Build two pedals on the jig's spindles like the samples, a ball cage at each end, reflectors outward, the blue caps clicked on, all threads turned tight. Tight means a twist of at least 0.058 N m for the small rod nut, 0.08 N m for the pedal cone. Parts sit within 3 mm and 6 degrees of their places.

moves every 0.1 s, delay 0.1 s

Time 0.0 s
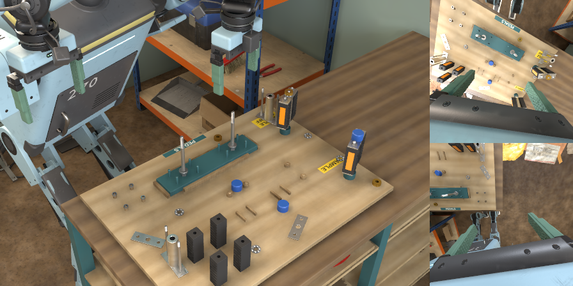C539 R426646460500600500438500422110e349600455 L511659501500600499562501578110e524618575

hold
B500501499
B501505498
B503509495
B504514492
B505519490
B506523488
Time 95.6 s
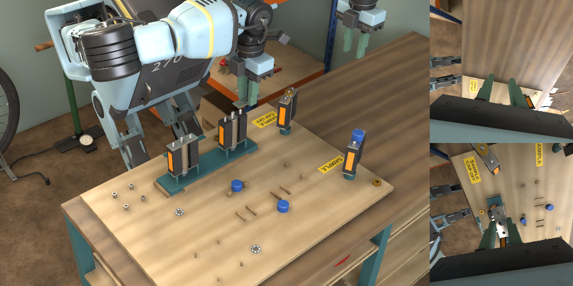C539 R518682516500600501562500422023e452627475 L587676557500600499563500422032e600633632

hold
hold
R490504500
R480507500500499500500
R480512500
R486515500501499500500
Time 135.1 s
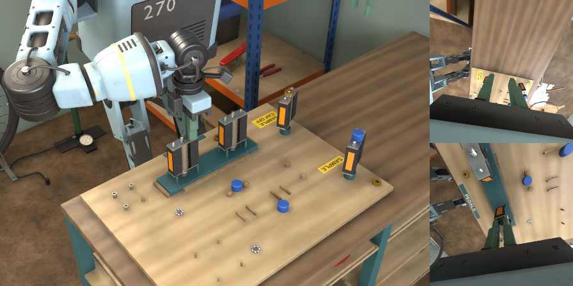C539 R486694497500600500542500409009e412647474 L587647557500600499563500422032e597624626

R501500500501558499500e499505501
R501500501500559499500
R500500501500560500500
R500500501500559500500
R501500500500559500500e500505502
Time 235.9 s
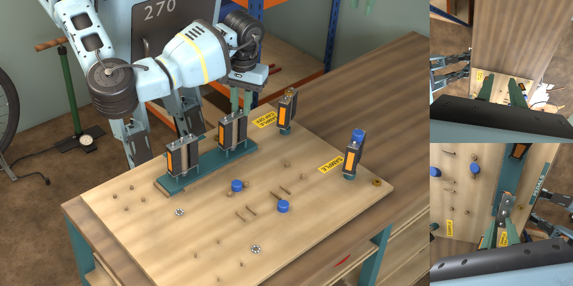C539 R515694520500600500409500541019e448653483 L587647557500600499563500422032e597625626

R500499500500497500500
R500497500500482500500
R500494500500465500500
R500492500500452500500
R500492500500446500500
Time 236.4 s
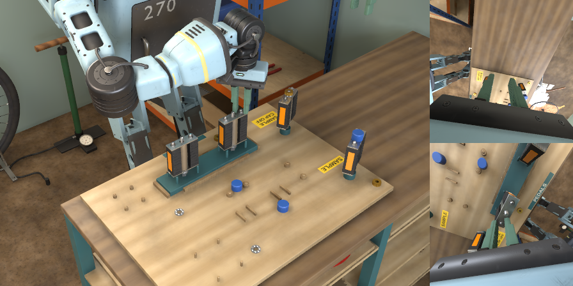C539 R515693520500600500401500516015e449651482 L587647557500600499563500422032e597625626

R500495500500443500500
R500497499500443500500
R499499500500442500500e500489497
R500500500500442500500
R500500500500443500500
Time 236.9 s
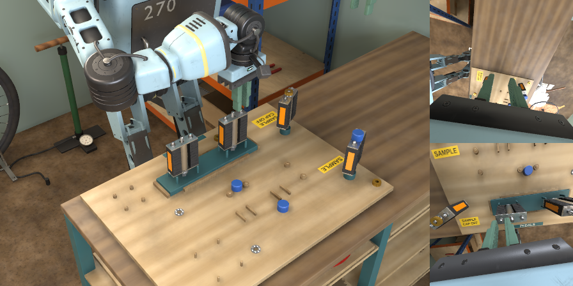C539 R515690520501600501436501423015e449646481 L587647557499600499563500422032e597625626

R500500500500443500500
R500500500500442500500
R500500500500442500500
R500500500500442500500e501491499
R500500500500442500500
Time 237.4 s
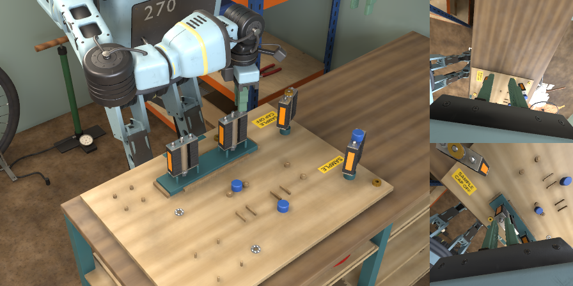C539 R515690520501600501535501406015e449643480 L587647557500600499563500422032e597625626

R500500500499442500500
R500500500500442500500
R501499500500442500500
R500500499500442500500
R500501500500442500500e500493499
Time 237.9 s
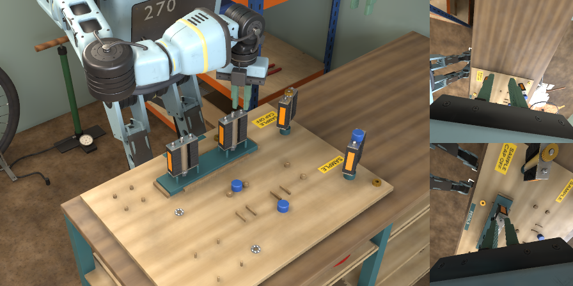C539 R515690520500600501599500486015e449639480 L587647557500600499563500422032e597625626

R500502500500443500500
R500504500500442500500
R500506500500442500500
R500507500500443500500
R500507500500444500500
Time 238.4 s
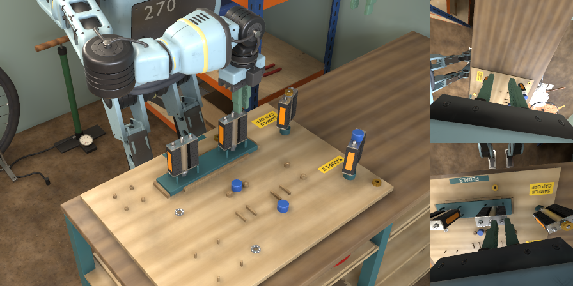C539 R515692520500600500560500580015e449638480 L587647557500600499563500422032e597625626

R500504500500453500500e500496499
R500501500500465500485e500495499
R500500500500480500500
hold
hold
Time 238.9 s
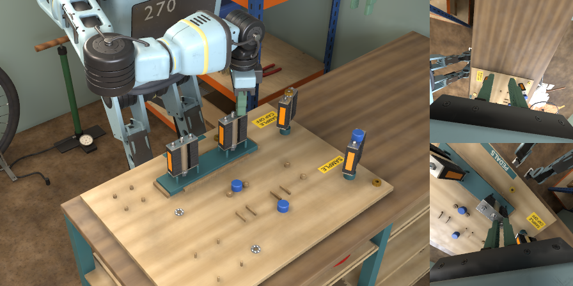C539 R515694520500600500490500600010e449636479 L587646557500600499563500422032e597625626

R500500500500503500500
R500500500500518500500
R500500500500535500500
R500500500500548500500
R500500500500554500500e499503500
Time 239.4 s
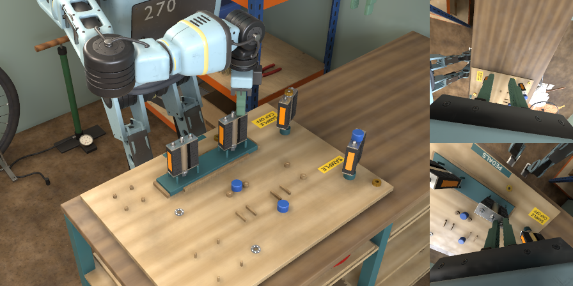C539 R515694520500600500516500599009e449637479 L587647557500600499563500422032e597625626

R500500500500557500500
R500500500500557500500
R500500500500557500500
R500500500499558500500e500504501
R500500500499558500500
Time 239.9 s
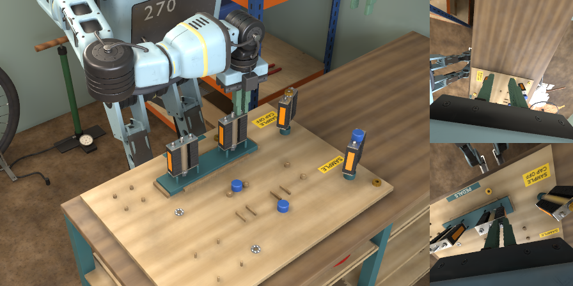C539 R515694520500600501593499538009e449640480 L587647557500600499563500422032e597625626

R500501500500558500500
R500501500500558500500
R500500499500558500500e500505501
R500500500500558500500
R500500500500558500500
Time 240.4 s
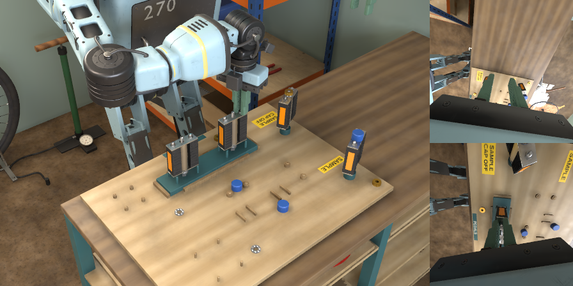C539 R515694520500600501578500437009e449643480 L587647557500600499563500422032e597625626

R500500500500558500500
R500500500500558500500e500505501
R500500500500558500500
R499500500500557500500
R499500500500557500500
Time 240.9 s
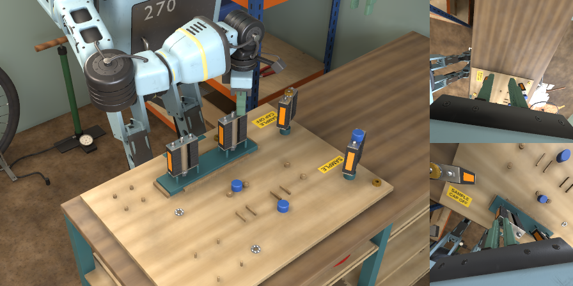C539 R515694520501600501482501402009e448647481 L587647557500600499563500422032e597625626

R500500500500557501500
R500500500500558501500e501507503
R500500500500558500500
R500500500500558500500
R500500501500556500500e500508503
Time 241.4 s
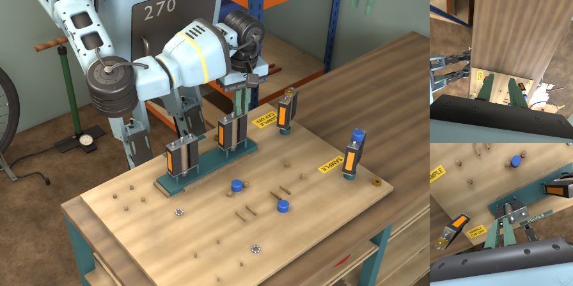C539 R515694520500600500405500467009e448652483 L587646557500600499563500422032e597624626

R500500501500547500500e500495498
R500500500500535500500
R500500500500520500500
hold
hold
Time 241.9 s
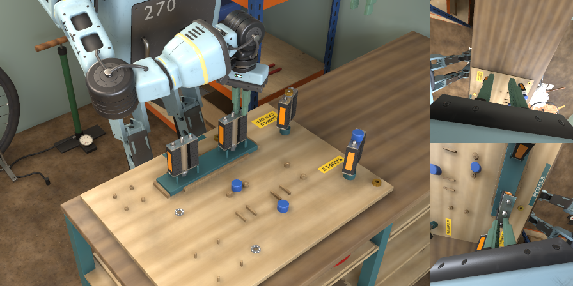C539 R515694520500600500408500540009e448653483 L587647557499600499563500422032e597625626

hold
R500500500500500500510
R500500500500500500506
hold
hold
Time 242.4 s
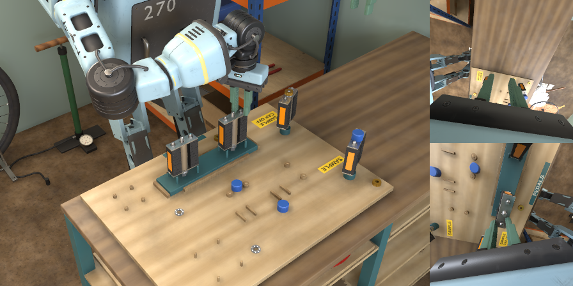C539 R515694520501600500409500541015e448653483 L587647557500600499563500422032e597625626

R500498500500490500500
R500495500500474500500
R500493500500458500500e501486496
R500492500500448500500
R500493500500444500500
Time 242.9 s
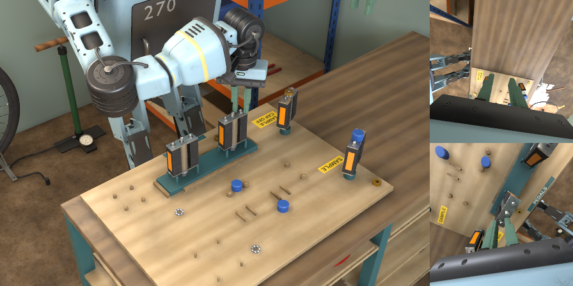C539 R515692520501600500400501507015e449650482 L587647557500600499563500422032e597625626

R500496500500443500500
R500499500500442501500
R500499499500442500500
R500500500500442500500e500490498
R500500500500442500500
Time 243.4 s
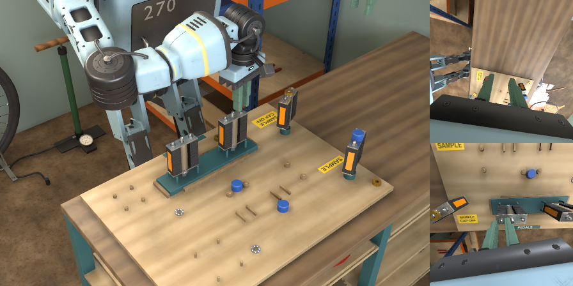C539 R515690520500600500444501417015e449645481 L587647557500600499563500422032e597625626

R500499500500442500500
R500500500500442500500
R500500500500442500500
R500500500500443500500
R500500500500442500500
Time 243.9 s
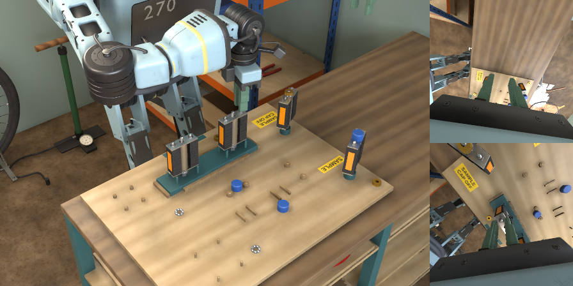C539 R515690520501600501545500411015e449642480 L587647557500600499563500422032e597624626

R500500500500442500500e501492499
R500500500500442500500
R500500499500442500500
R500501500500443500500
R500501500500443500500
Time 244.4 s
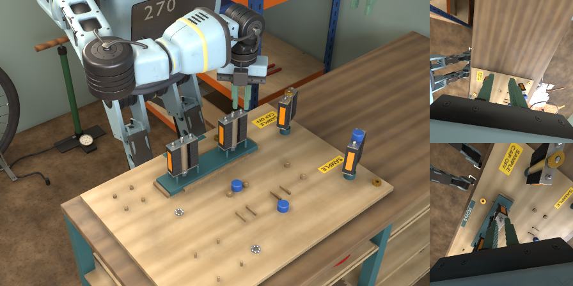C539 R515690520500600501600500497015e449639480 L587647557500600499563500422032e597625626

R500503500500442500500e500495499
R500505500500442500500
R500506500500443500500
R500507500500442500500
R500506500500448499500
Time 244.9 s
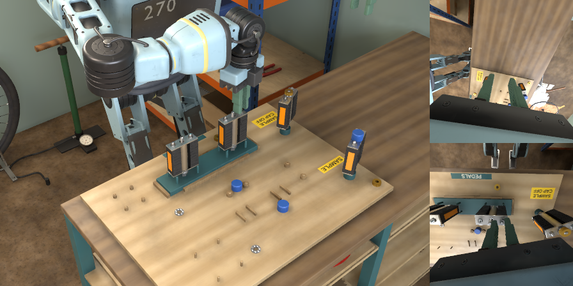C539 R515692520500600501552500586015e449637479 L587647557500600499563500422032e597625626

R500503500500458500500
R500501500500472500485
R500500500500488500500
hold
R500500500500500500500
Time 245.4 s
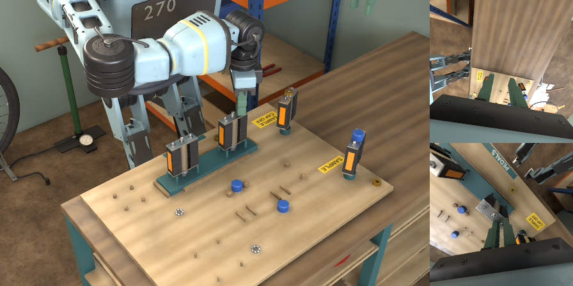C539 R515694520500600500490500599009e449637479 L587646557500600499563500422032e597625626

R500500500500509500500e500497500
R500500500500526500500
R500500500500542500500
R500500500500551500500
R500500500500555500500
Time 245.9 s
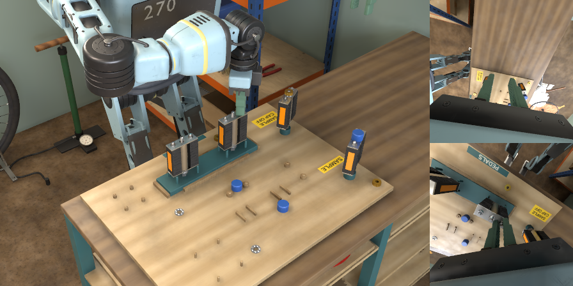C539 R515694520500600500524500597009e449637480 L587647557500600499563500422032e597624626

R500500500500556500500e500503500
R500500500500557500500
R500500500500557500500
R500500500500556500500
R500500500500556500500e500504501
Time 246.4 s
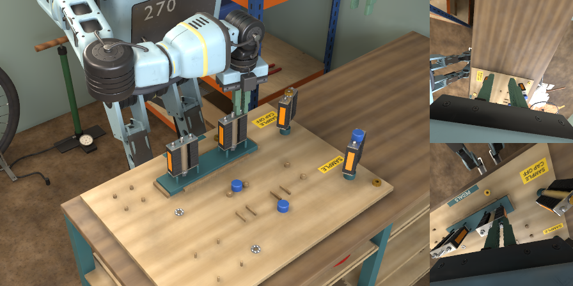C539 R515694520500600501596500529009e449640480 L587647557500600499563500422032e597625626

R500500500500557500500
R500500500500557500500
R500500500500558500500
R500500500500557500500e501505501
R500500500500556500500
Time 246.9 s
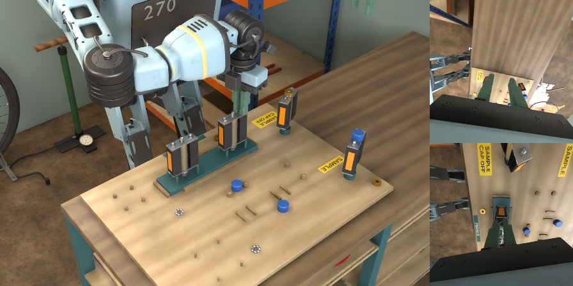C539 R515694520501600501573500431009e448644480 L587647557500600499563500422032e597625626

R500500500500557500500
R500500500500558500500
R500500500500556501500
R500500500500557501500e501505503
R500500500500557500500
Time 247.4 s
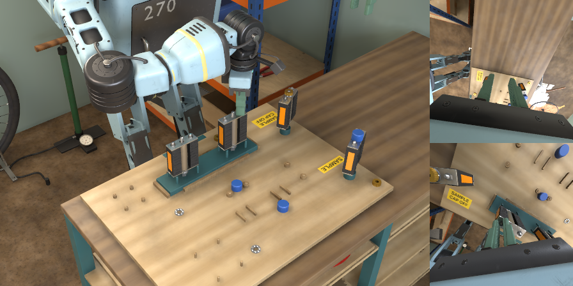C539 R515694520500600501477501403009e448648481 L587646557500600499563500422032e597625626

R500500500499557500500
R500500500500556500500
R500500500500557500500e500508502
R500500500500558500500
R500500500500557500500
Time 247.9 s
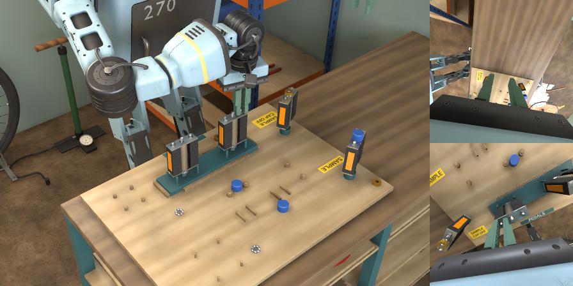C539 R515694520500600501404501472009e448652483 L587647557499600499563500422032e597625626

R500500501500557500500
R500500500500552500500e500501501
R500500500500541500500e500492497
R499500500500528500500
R500500500500513500500
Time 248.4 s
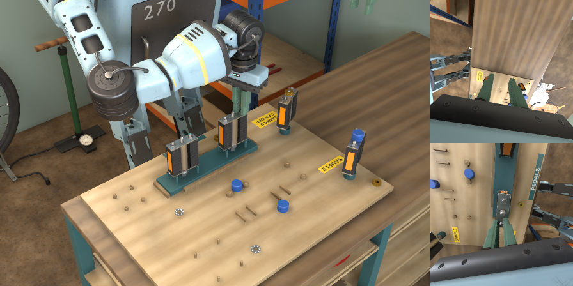C539 R515694520500600500420500560010e448654483 L587646557500600499563500422032e597624626

hold
R500500500
hold
R500500500500500500510
R500500500500500500505
hold
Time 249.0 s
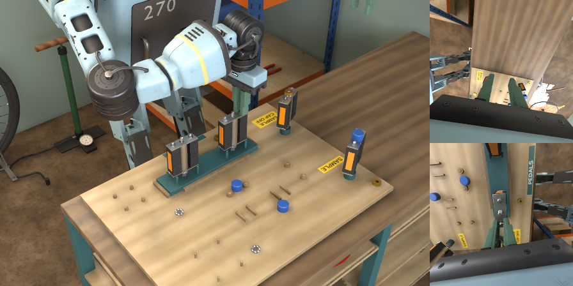C539 R515694520500600500428500569016e448654483 L587647557500600499563500422032e597625626

hold
R499496499
R498488497
R492484487500501500518
R481486471500503500500
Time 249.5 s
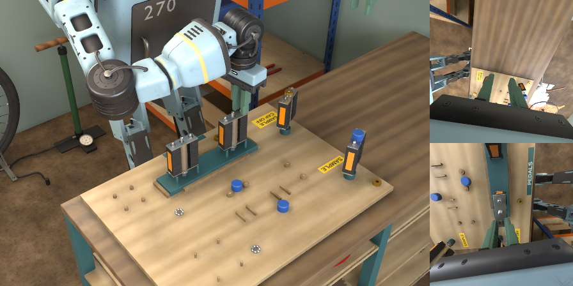C539 R515692519501600500428500569015e448653483 L587647557500600499563500422032e597625626

R472492457500503500500
R467499450500503500500e453493484
R467508449500504500500e452496487
R468516451500504500500e453500492
R469524452500503501500
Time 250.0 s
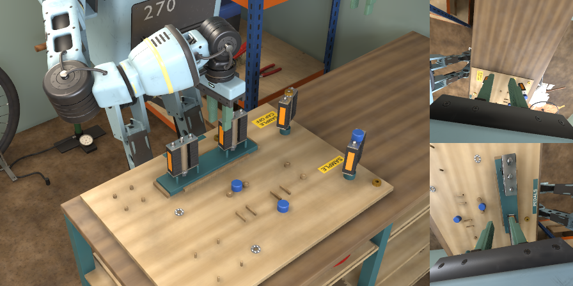C539 R501689498501600500432501573033e428650476 L587646557500600499563500422032e597624626

R470526453500503500500
R471531456500503500500
R473533458500503500500
R478532465500502500500
R483530474499502500500
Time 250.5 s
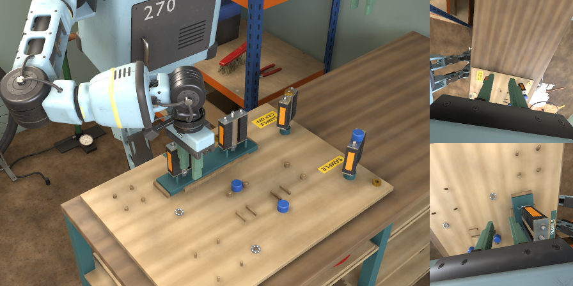C539 R485704473501600501436500577033e408653476 L587646557500600499563500422032e597625626

R489525484
R495517492
R498510497
hold
hold
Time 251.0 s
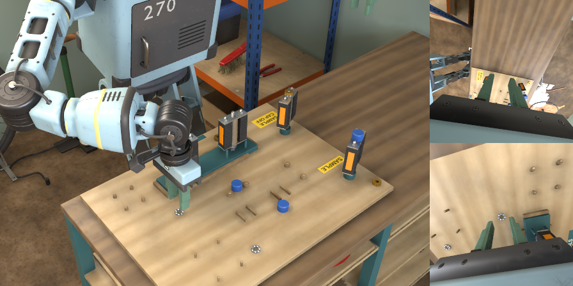C539 R480715465501600500438501578033e403656477 L587646557500600499563500422032e597625626

hold
R500506500
R500513501e502502500
R500516501
R501514500
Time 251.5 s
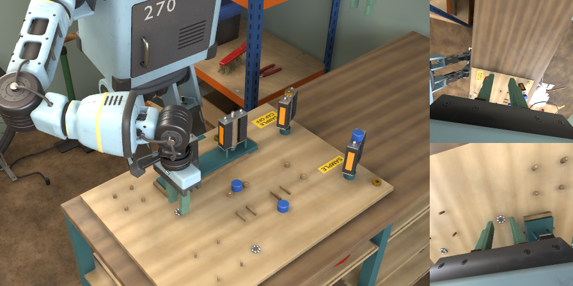C539 R480719465501600500438500578033e403657477 L587647557499600500563500422032e597625626

R500512500
R500508500
R500503500
hold
R500500500501500500495
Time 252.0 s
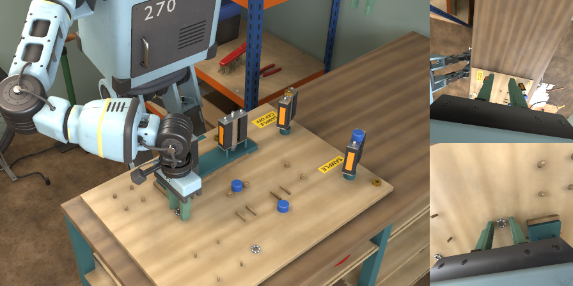C539 R480723465501600500438501578033e404659478 L587646557500600499563500422032e597625626

hold
R500500500500500500495
R500500500500500500495
R500500500500500500495
R500500500500500500495
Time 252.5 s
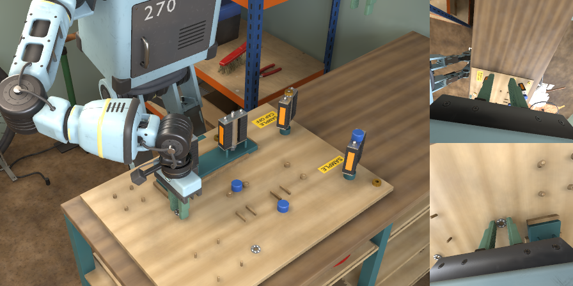C539 R480723465501600501438500578021e404659478 L587647557500600499563500422032e597625626

R500500500500500500495
hold
R500500500500500500495
R500500500500500500504
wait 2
R500493501
R500483504500499500500
R500467510500496500500
R500455516500493500500
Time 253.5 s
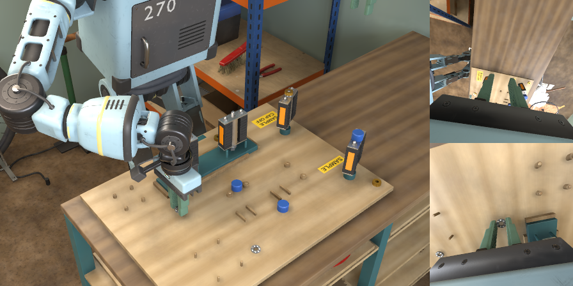C539 R480720466501600501437500578020e403658478 L587647557500600499563500422032e597625626

R500448521500491500500e498479494
R500448526500490501500
R500451530500489501500
R500457533501487500500
R500469532501487500500
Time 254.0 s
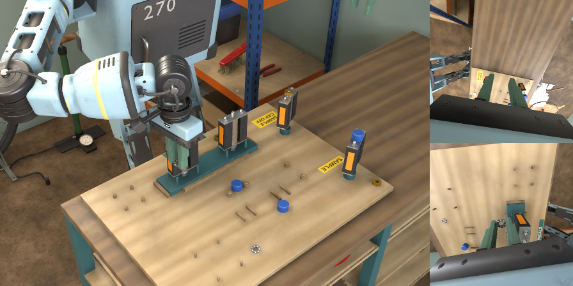C539 R480694478501600500425501566020e403648475 L587646557500600499563500422032e597624626

R500481529501488500500
R500495519501492500500
R501504509
R500506503
hold
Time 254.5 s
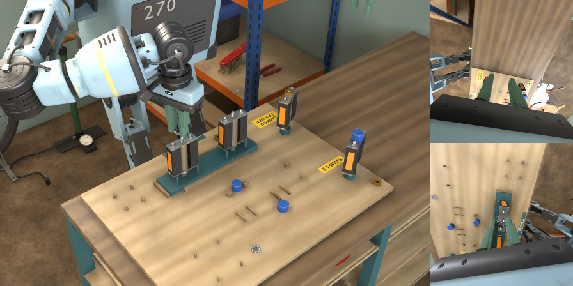C539 R480686490501600501415500552020e405646474 L587647557499600499563500422032e597625626

hold
hold
R503503504
R506506508
R505508507
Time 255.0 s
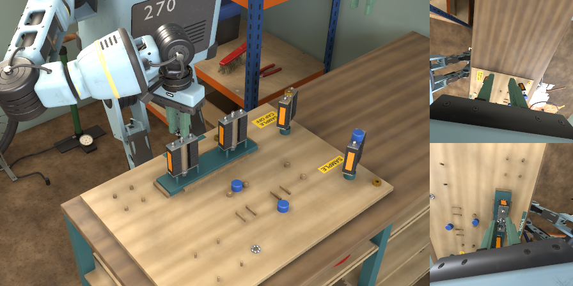C539 R480687492501600501415500553020e405647474 L587646557500600499563500422032e597624626

R502508503
R500507500
R500507500
R500507500
R500508500
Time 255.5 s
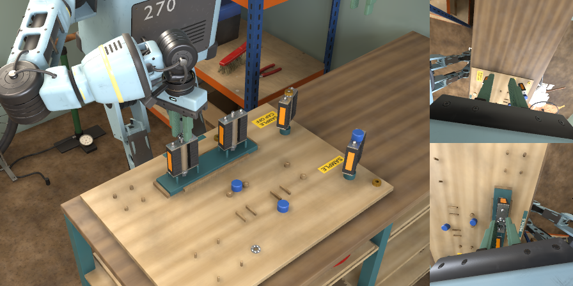C539 R481691493501600501415500553020e407649475 L587646557500600499563500422032e597624626

R500508499
R500507500
hold
R500501500
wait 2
R500501500500499500510
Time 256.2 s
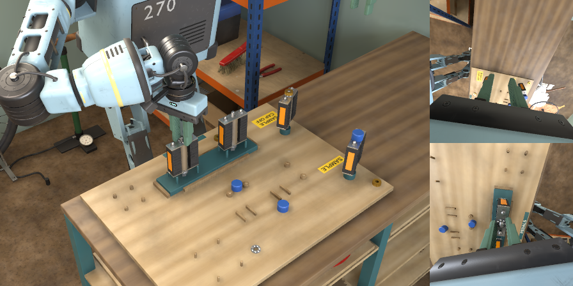C539 R481694493501600501415500553020e406651475 L587647557500600499563500422032e597624626

hold
R500501500500500500500
hold
hold
hold
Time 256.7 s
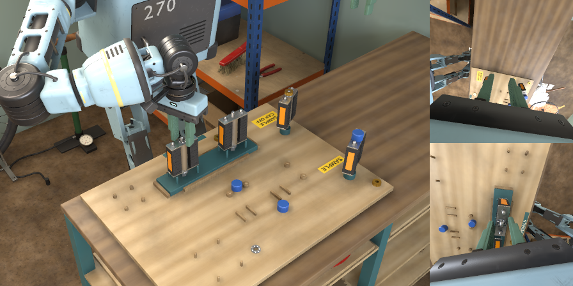C539 R481694493501600501415500552030e406651475 L587647557499600499563500422032e597625626

R499498500e500495498
R499492500
R500483500
R500476500
R501477500
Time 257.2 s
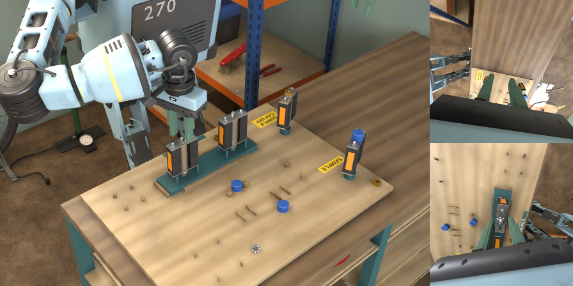C539 R481689493501600501415500552030e406648474 L587646557500600499563500422032e597625626

R500484500
R500491500
hold
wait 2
R500499499 L500499500
hold
